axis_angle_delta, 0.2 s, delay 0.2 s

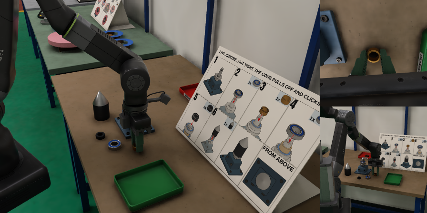R 365 -326 19, 0 0 -100, -39 -92 0, 26. Base. Camera -135 -875 595, 63 58 -51, 68 -74 0

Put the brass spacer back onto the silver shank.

position: 0.4 0.6 6.3; gripper: 0.0
base: 0.0 0.0 0.0
